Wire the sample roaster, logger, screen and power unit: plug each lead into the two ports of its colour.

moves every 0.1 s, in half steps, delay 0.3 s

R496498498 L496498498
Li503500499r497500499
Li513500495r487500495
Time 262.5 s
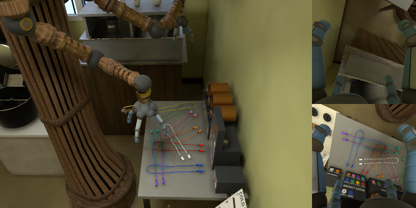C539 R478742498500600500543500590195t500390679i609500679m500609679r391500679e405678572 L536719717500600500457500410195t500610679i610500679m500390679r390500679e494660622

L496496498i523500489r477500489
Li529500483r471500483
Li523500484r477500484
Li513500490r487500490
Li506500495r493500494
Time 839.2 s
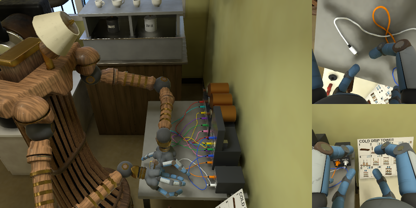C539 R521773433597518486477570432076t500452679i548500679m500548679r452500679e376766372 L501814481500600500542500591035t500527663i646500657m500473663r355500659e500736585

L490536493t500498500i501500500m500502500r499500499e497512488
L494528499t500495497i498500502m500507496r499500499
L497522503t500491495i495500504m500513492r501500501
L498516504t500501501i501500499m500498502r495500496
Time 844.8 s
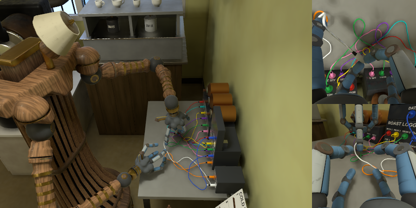C539 R494805505569505572548570448076t500452679i548500679m500548679r452500679e366787387 L523797541514598515426500567006t500512662i616500677m500487662r384500677e490725631

hold
R498498499
hold
R496498498 L496498498
R497498497 L497498497
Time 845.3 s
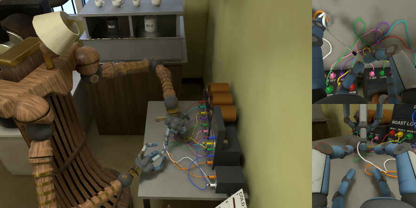C539 R493806507568505574550570449076t500452679i548500679m500548679r452500679e367788388 L523797540514598515426500567006t500512662i616500677m500487662r384500677e490725631

hold
hold
hold
R503498508t500505500i495500500m500496500r506500500
R509494515503500499500
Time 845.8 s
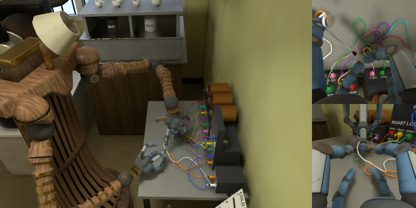C539 R493806506568505573550570449076t500452679i548500679m500548679r452500679e367787387 L523797540514598515426500567006t500512662i616500677m500487662r384500677e490725631

R519490526503500497500t500505500i495500500m500496500
R531488535504500495500t500505500i495500500m500496500r506500500
R536486542504500495500t500505500i495500500m500496500r506500500
R537486544507502494500t500505500i495500500m500496500r506500500
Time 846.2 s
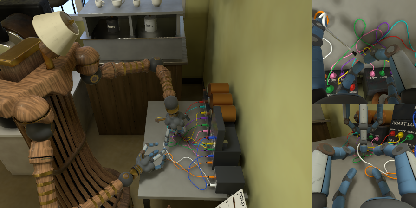C539 R495805508568504574550571450068t500457679i544500679m500545679r457500679e368788388 L523797540514598515426500567006t500512662i616500677m500487662r384500677e490725631

R536484544507502494500t500505500i495500500m500496500r506500500
R536486544506500496500t500505500i495500500m500496500r506500500
R537486544504500495500t500505500i495500500m500496500r506500500
R537486544t500505500i495500500m500496500r506500500
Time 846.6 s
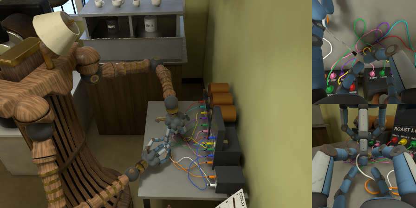C539 R503802518568499574553571453058t500463679i538500679m500540679r463500679e376794397 L523797540514598515426500567006t500512662i616500677m500487662r384500677e490725631

R535486541t500505500i495500500m500495500r506500500
R532486536t500505500i495500500m500495500r506500499
R525488528t500505500i495500500m500495500r506500499
R517492521t500505500i495500500m500495500r506500500
